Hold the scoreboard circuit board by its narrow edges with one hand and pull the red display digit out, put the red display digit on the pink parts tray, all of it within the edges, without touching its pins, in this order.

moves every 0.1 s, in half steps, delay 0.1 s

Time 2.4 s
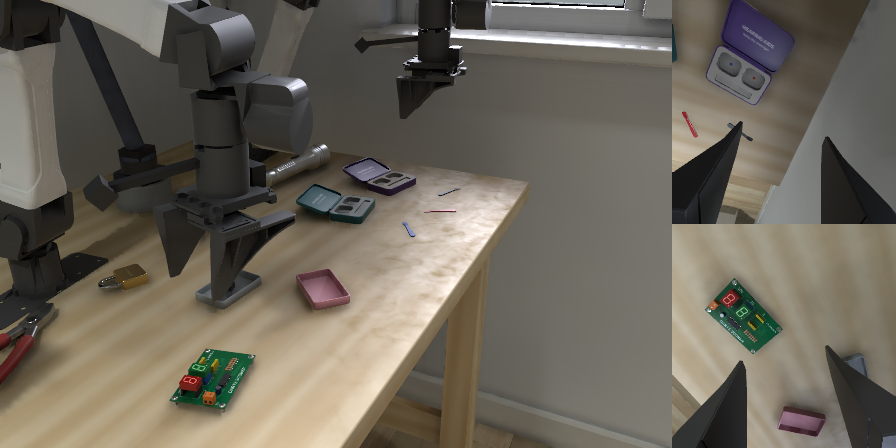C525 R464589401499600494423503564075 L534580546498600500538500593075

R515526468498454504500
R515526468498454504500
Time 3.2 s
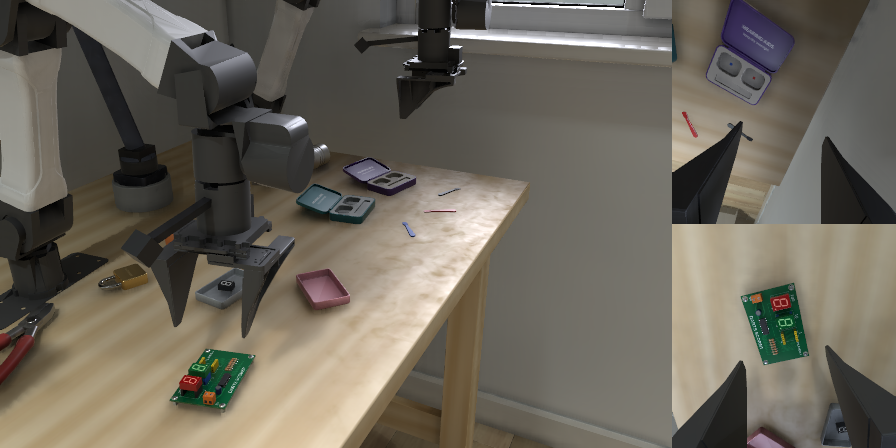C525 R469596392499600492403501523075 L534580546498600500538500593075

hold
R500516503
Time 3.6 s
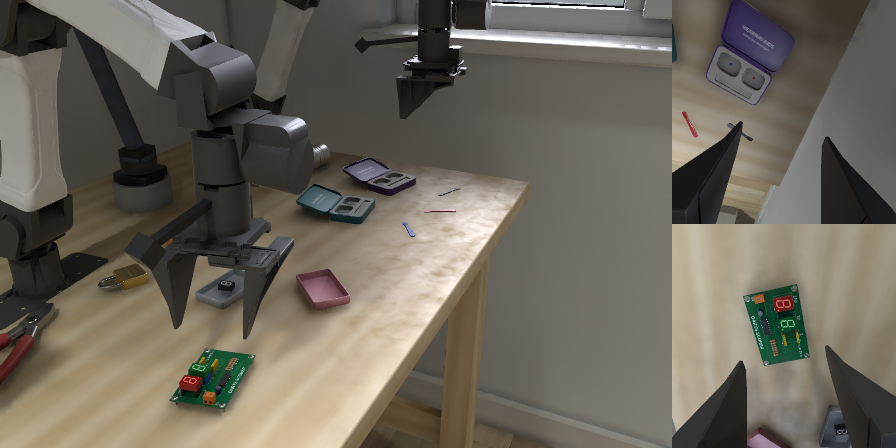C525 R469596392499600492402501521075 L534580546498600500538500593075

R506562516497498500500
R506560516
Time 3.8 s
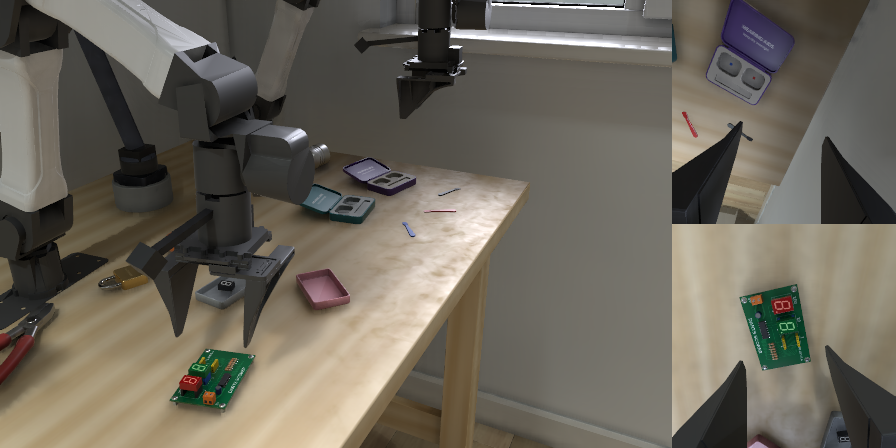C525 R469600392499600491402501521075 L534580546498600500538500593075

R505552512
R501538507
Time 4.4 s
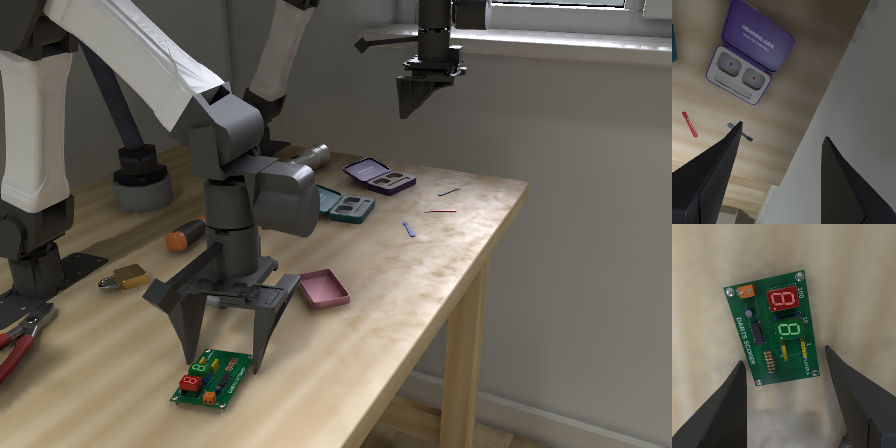C525 R470610395500600490402502520075 L534580546498600500538500593075

hold
hold
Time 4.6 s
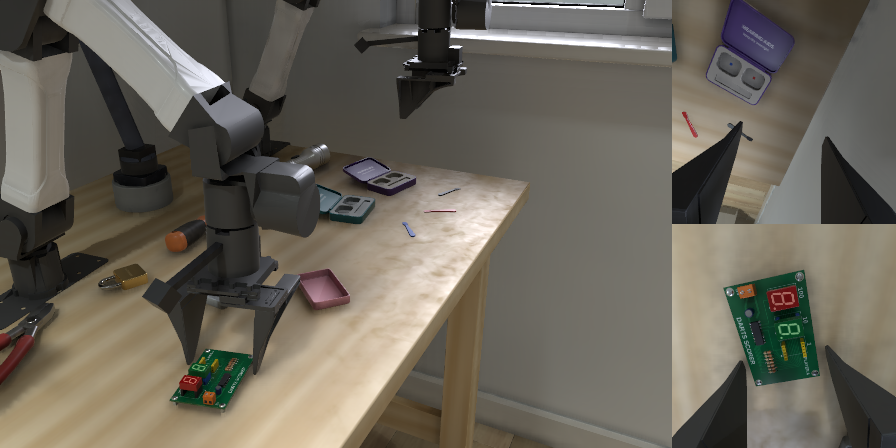C525 R470610395500599490402502520073 L534580546498600500538500593075

hold
L500500500500500500460
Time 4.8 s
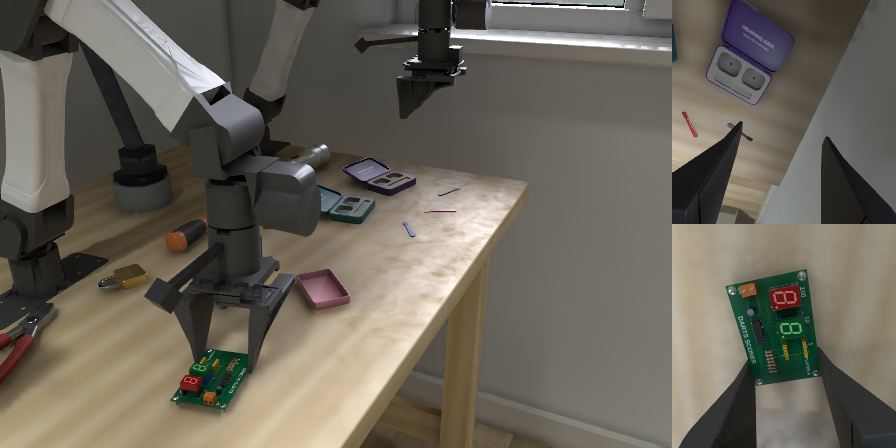C525 R471610395500599489402502520059 L534580546498600500538500593075

R493502501 L496500495497496500460
R493490501 L494500490496490501460
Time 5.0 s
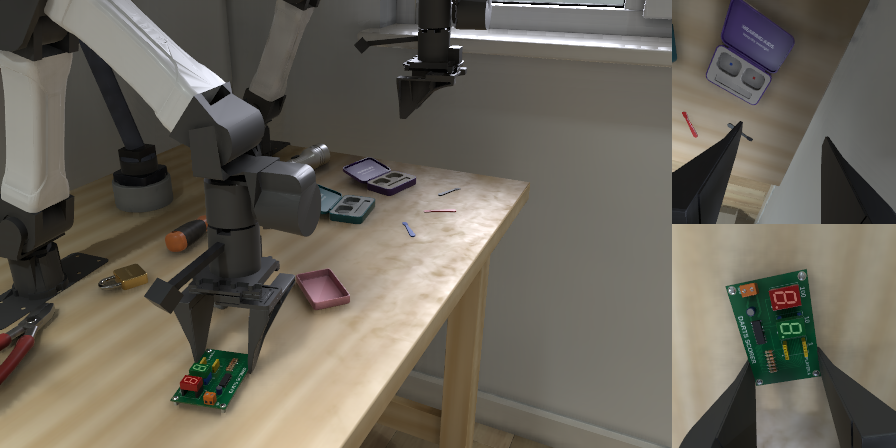C525 R471610395500599489402502520059 L534580546498600500538500592070

R494464505 L486498481492482499472
R497436508500502500500 L479496473487474501500
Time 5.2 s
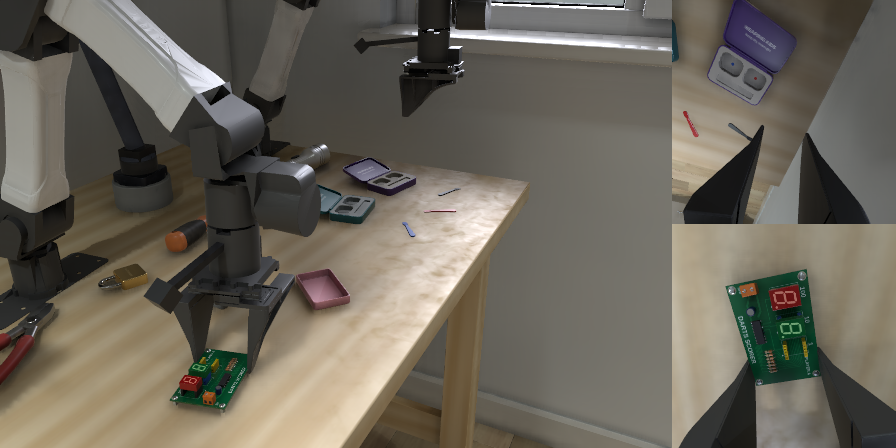C525 R470609395499599490402502520059 L533580545498600499536501593031

R509424516499510496500 L473494466486470502500
R521430530499520493500 L471494461484468503500
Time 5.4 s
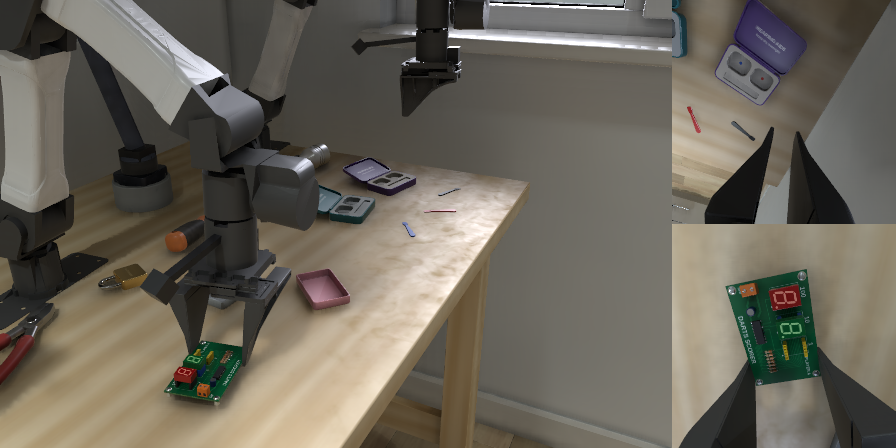C525 R469606395498600490402500521059 L532580543498600496529504595020

R528454547499530490500 L470494460484468503500
R531470560501538489500 L470494460483468504500
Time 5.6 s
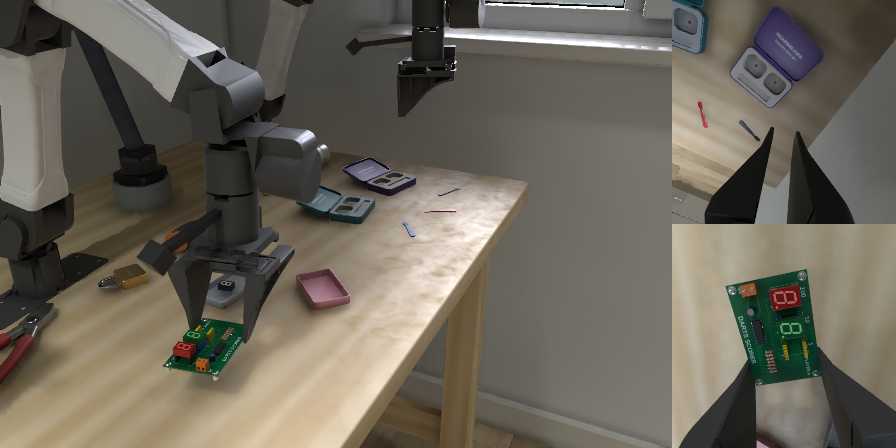C525 R471600398499600490403502525059 L529580540498600491520509598020

R535482568501542489500 L470494460483468504500
R538488571501544489500 L470496460482468507500
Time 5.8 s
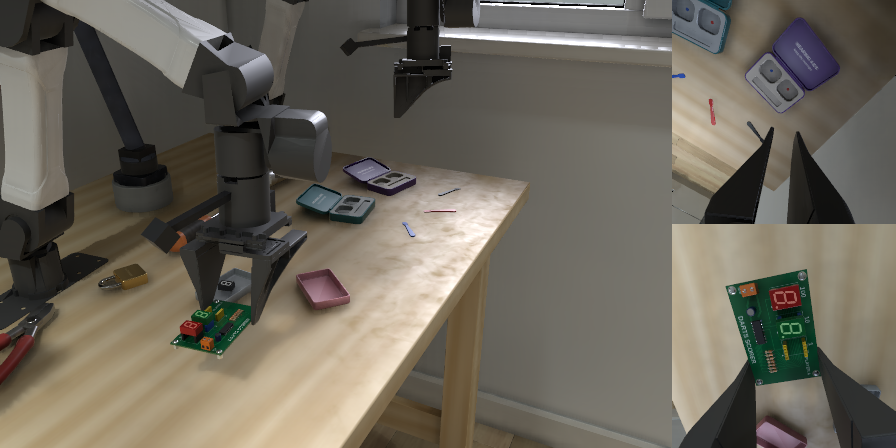C525 R473597402501600491407504535059 L527579537498599486511514598020

R539492572502546490500 L470496460484468509500
R536494575505546490500 L470494457482468510500
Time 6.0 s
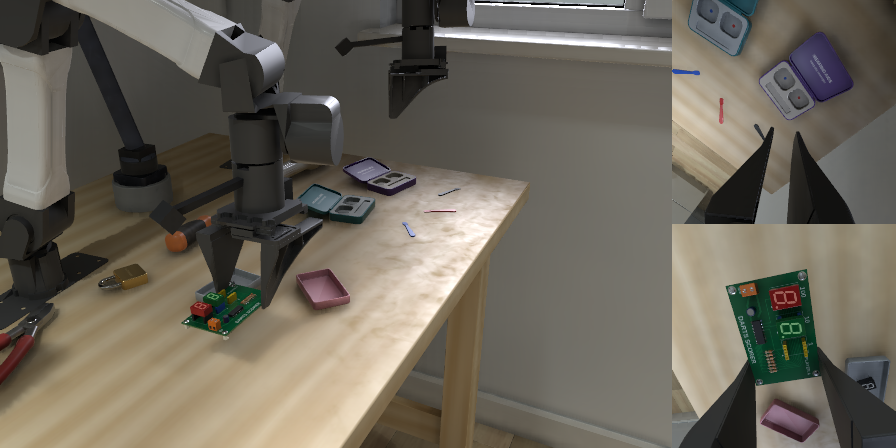C525 R476596408503599490412508547059 L525579533497598481501519598020

R537492573505546490500 L469494458484470512500
R537492573505544490500 L469494458484470512500
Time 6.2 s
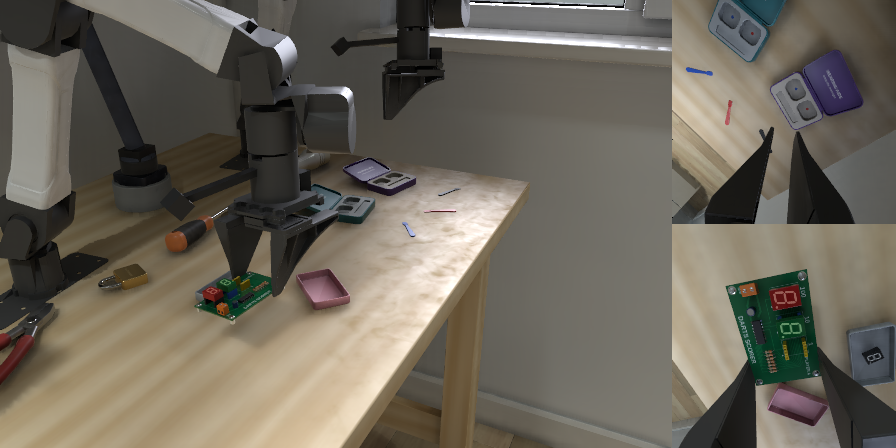C525 R479595415505599491420509559059 L522579530496597476491524597020

R537490573505544490500 L467496459485470513500
R537490573505544490500 L469496458483470514500
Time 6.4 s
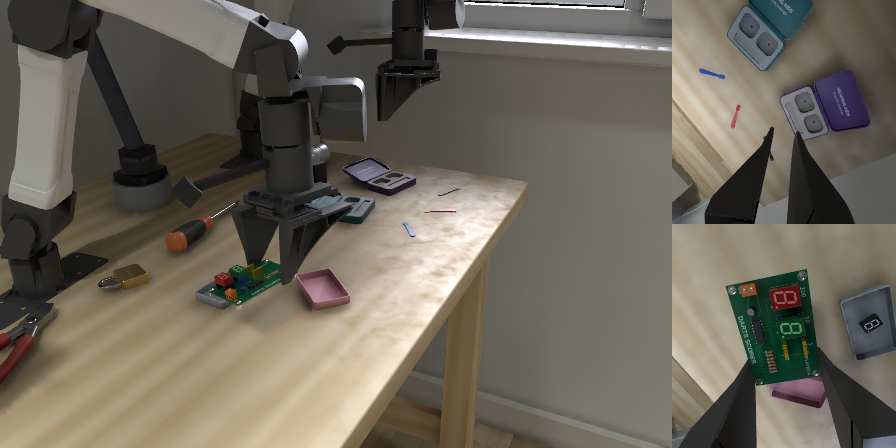C525 R482595421507599492429511569059 L520578526495596471481528594020

R536490572506544492500 L469496458485470516500
R536490572508544491500 L469496458485472516500
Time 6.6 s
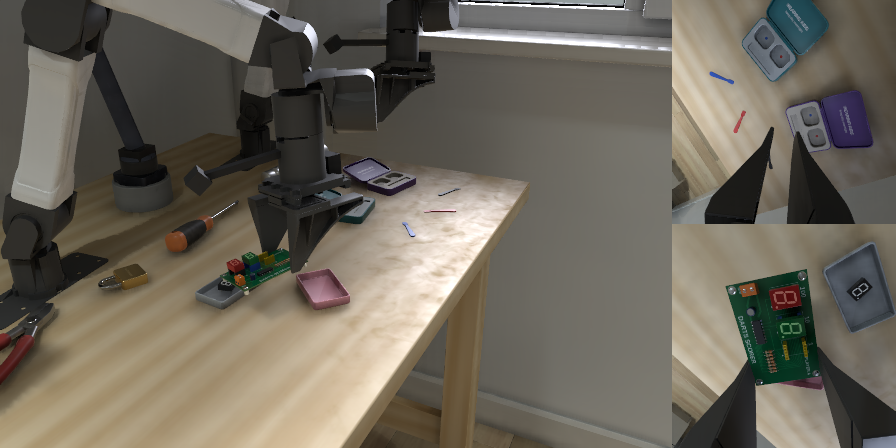C525 R486594427509599492439512578059 L517578523494594466472531591020

R536490572509546492500 L469496458486472517500
R536490572509546492500 L469496458486472520500
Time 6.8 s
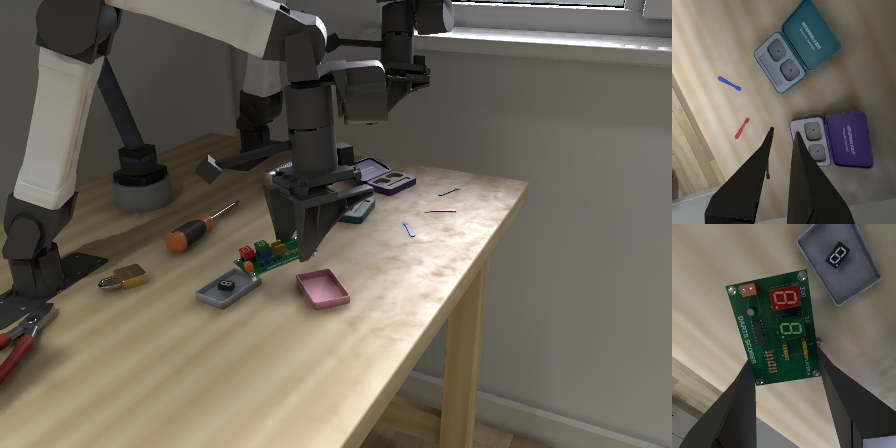C525 R489593433510599493450511586059 L515578519493592462462533587020

R535492570510544494500 L469494458486472520500
R534492569510544494500 L467494459487474522500
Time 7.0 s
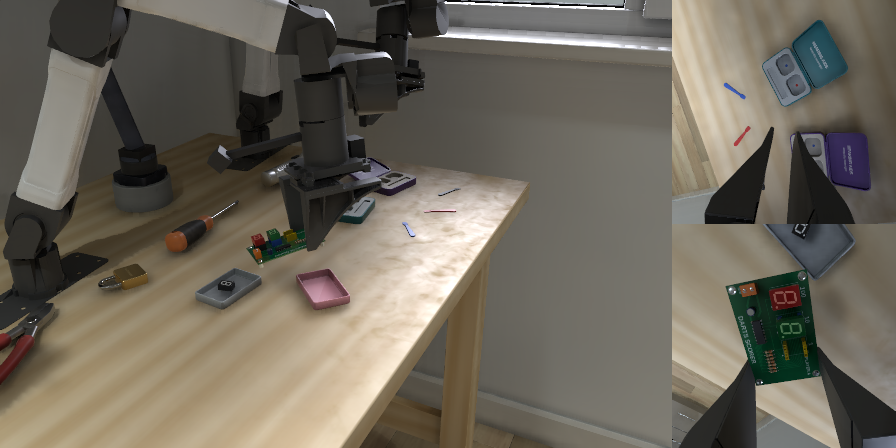C525 R492592439512599494463510592059 L512578516491590457453534582020

R534492569510544494500 L467494459487474522500
R535490570510544494500 L467494459486474523500
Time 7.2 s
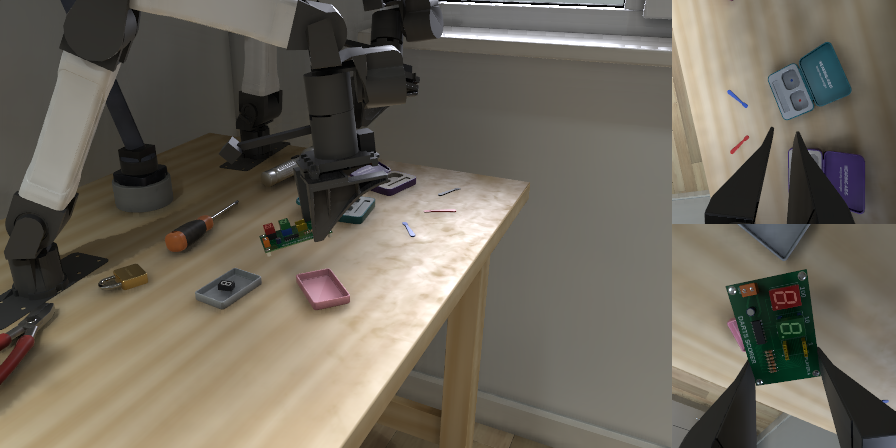C525 R495592445514599496475508597059 L509577512489588453445534576020

R536490572512544495500 L467494459487476525500
R535490570512544495500 L467494459488478526500
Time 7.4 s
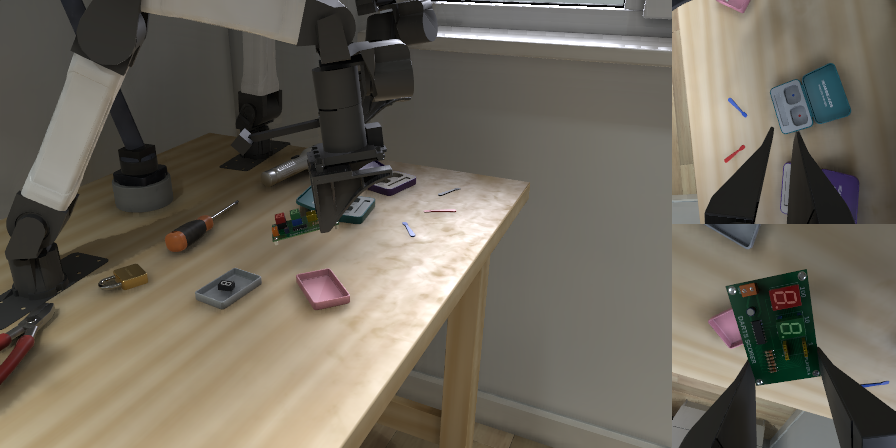C525 R498591451515599497489505599059 L507577509487585449437533570020

R535492570513544497500 L469496458490478525500
R533492572513544497500 L469496461490478525500
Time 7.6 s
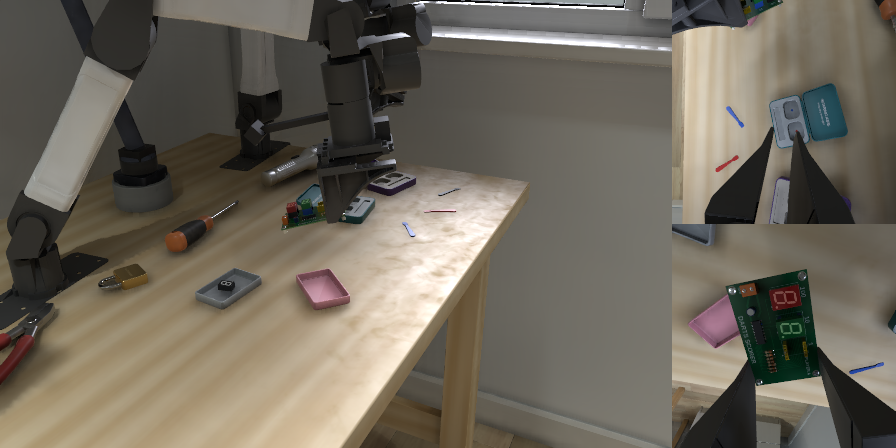C525 R501590457516599498502502600059 L504577505484582445430530564020

R533492572513544497500 L474496467491482521500
R533492572513544497500 L480496475493488517500
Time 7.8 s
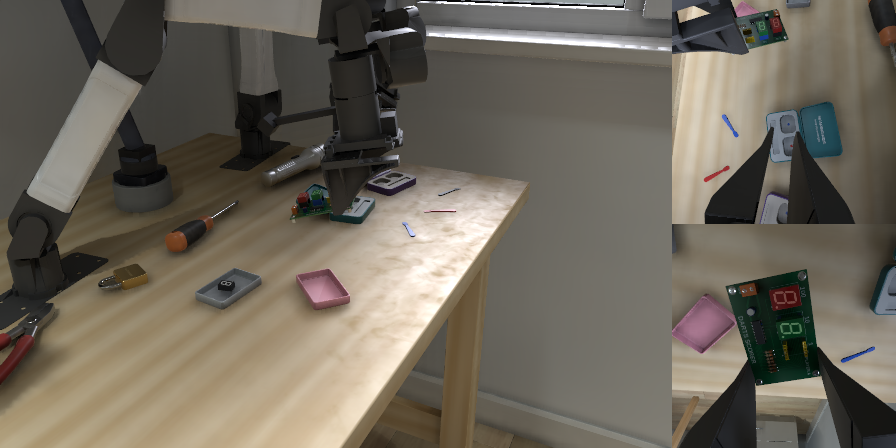C525 R504589463517598500515498599059 L502576502482579441423526559020

R533492572514544498500
R531494569514540498500 L492496494498498504500
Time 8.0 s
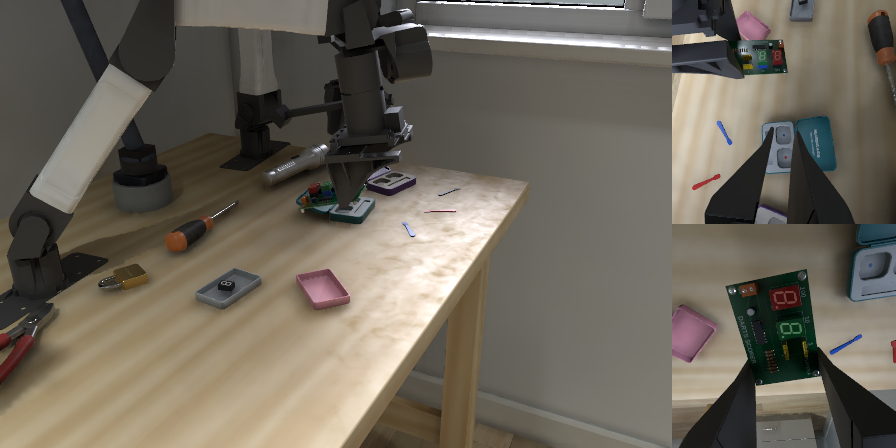C525 R507588469519598501528494596059 L500576499480577439420523555020

R526496557513534499500
R518498542510524499500 L496498498
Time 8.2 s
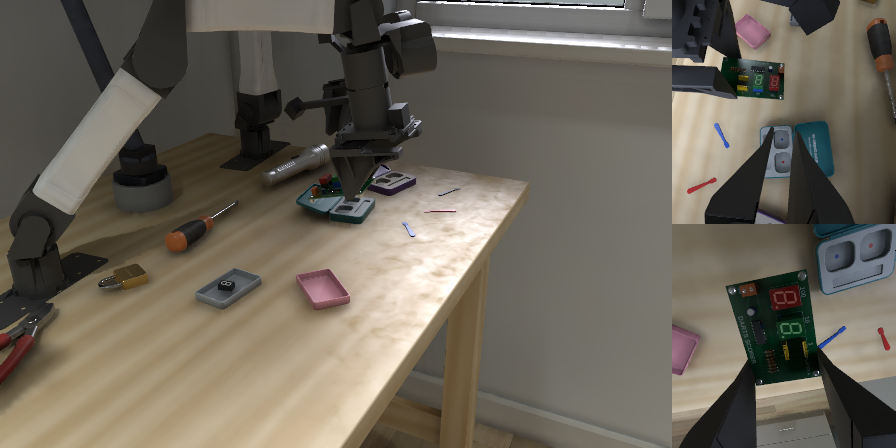C525 R510588475520598503540490591059 L500576499480576438419522554020

R511498525506514500500
hold
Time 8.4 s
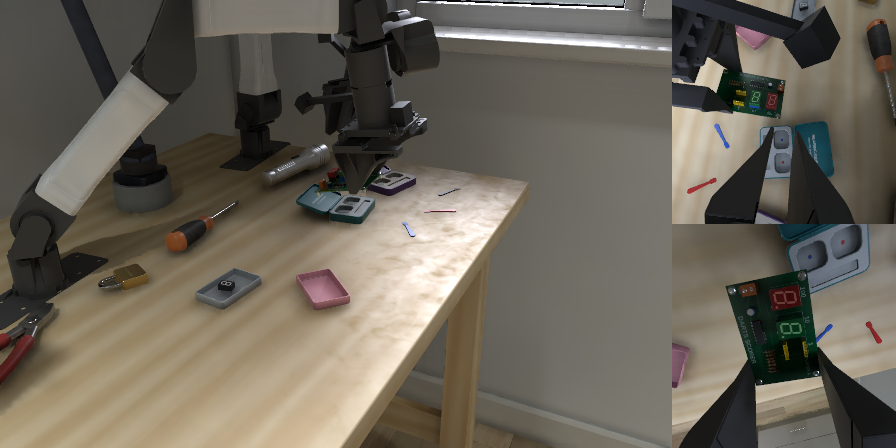C525 R511588479521598504547486587059 L500576499480576438419522554020

hold
hold
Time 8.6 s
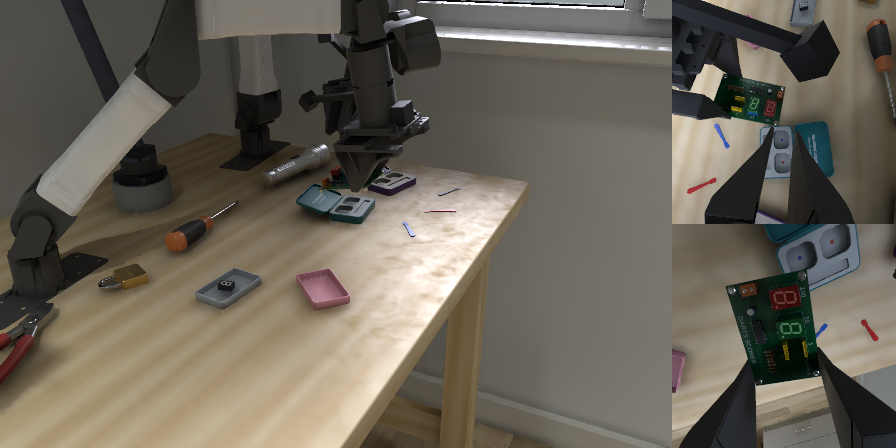C525 R512587480521598504550486586059 L500576499480576438419522554020

L496504493
L498510486498502501500
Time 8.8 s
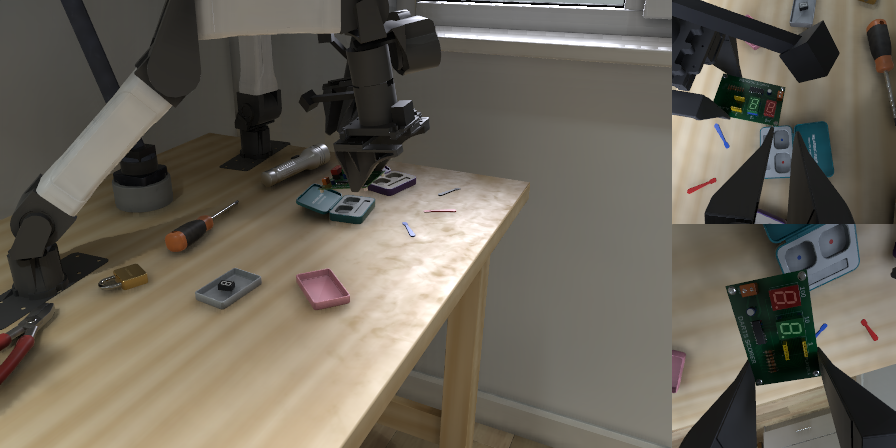C525 R512587480521598504550486586059 L500576499480576438419522554020

L499518474
L502528466498502504500
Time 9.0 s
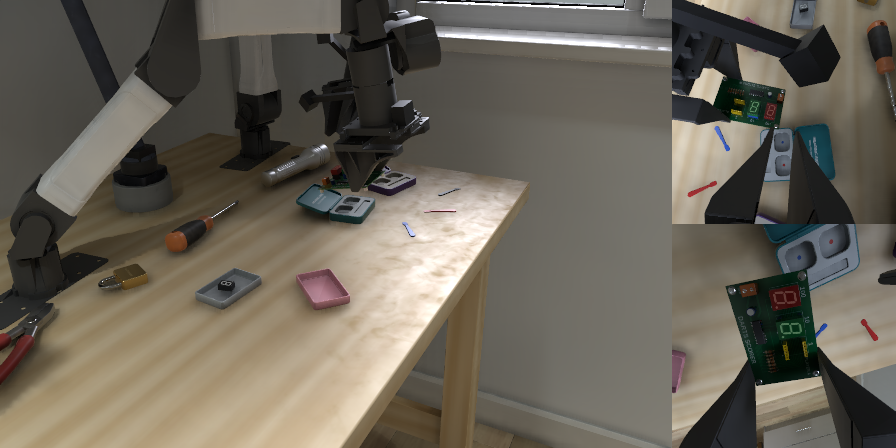C525 R512587480521598504550486586059 L499577497480576438419523554020

L501534459498504504500
L503536460
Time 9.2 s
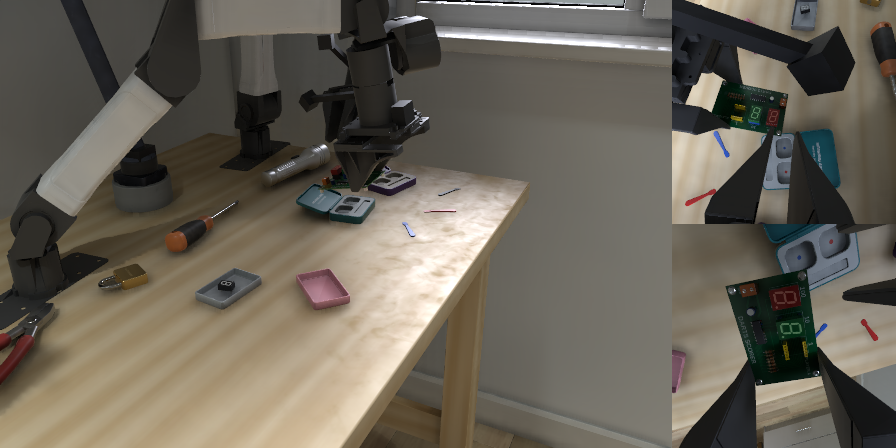C525 R512587480521598504550486586059 L500579494479575438419522555020

L501528465498504501500
L502518472
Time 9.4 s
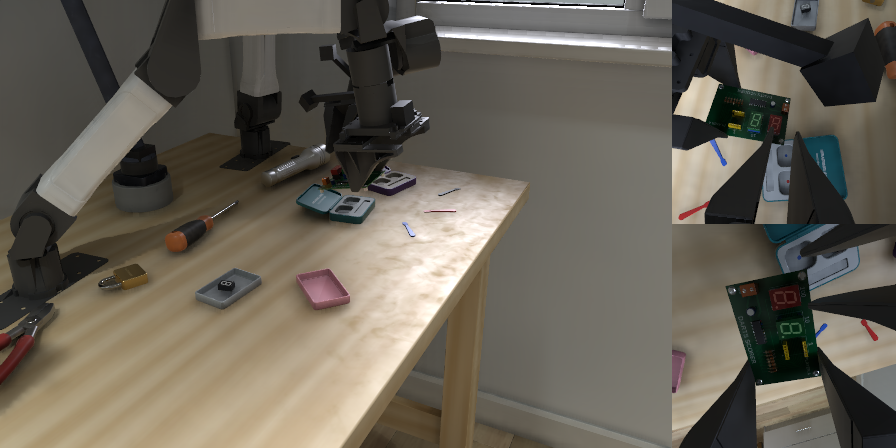C525 R512587480521598504550486586059 L500582491477575438419521555020

L503510482
hold
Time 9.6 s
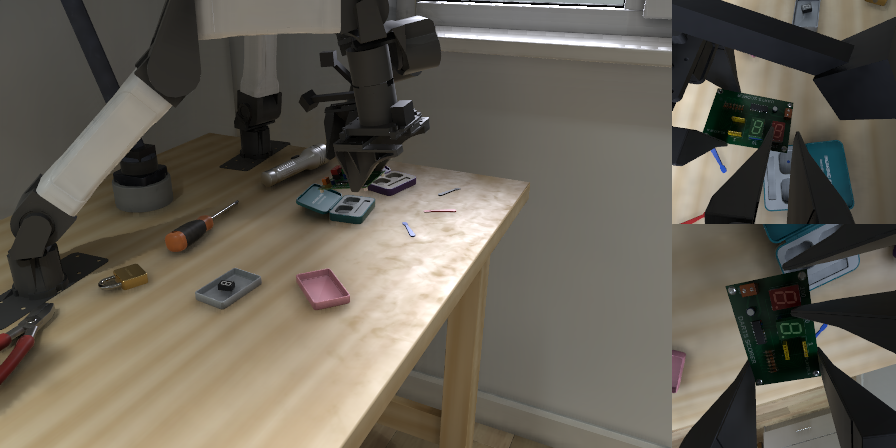C525 R512587480521598504550486586059 L500584489477575438420521556020

hold
hold
L502506490
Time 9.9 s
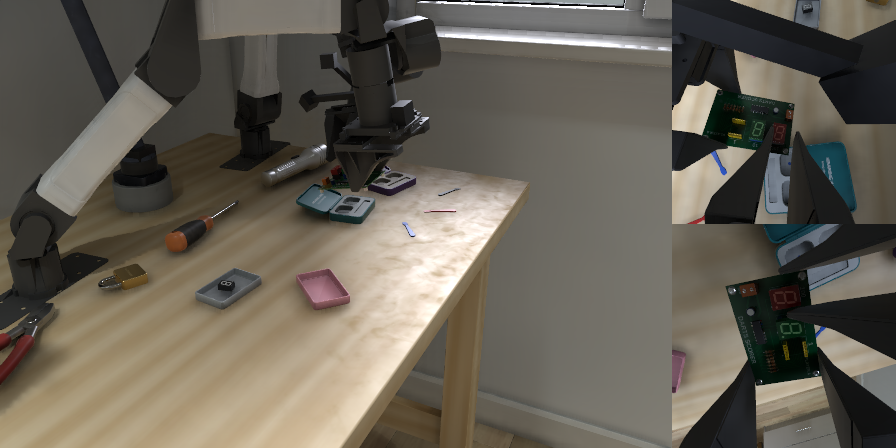C525 R512587480521598504550486586059 L500584489476575438420521556020

L502514487
L502520490
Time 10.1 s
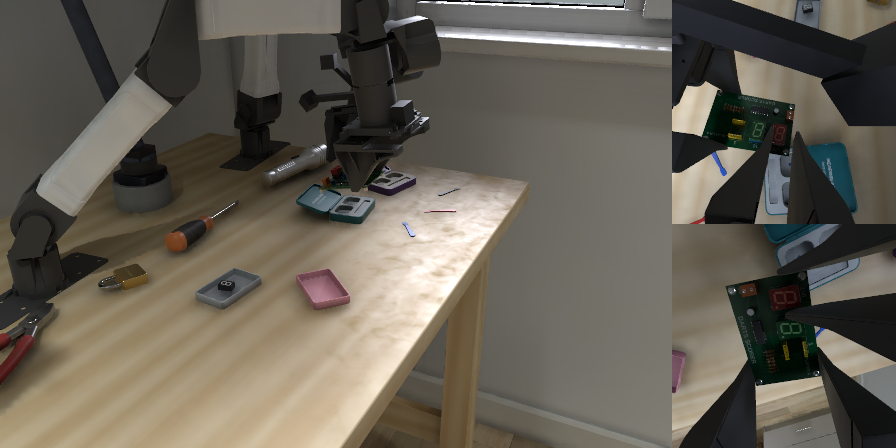C525 R512587480521598504550486586059 L500585488476575438420521556020

L503522497
L501518502
